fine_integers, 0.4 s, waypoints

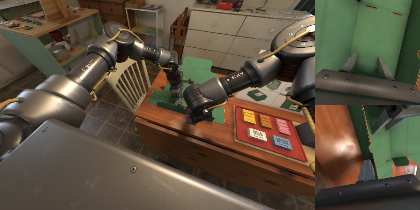R 473 -47 804, 53 1 -85, 85 -1 53, 0. L 581 33 767, 0 -35 -94, -100 1 0, 55. Base. Head 20 55. Camera 115 26 1318, 55 20 -81, 34 -94 0
47306,-4653,80421,19144,19041,5519,0,58113,3289,76727,20193,-20377,3653,5528,0,0,0,3510,9519

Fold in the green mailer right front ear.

43643,-10757,80029,20868,20828,3670,0,57857,3191,75318,20160,-20413,3548,5574,-9,0,2,3510,9519
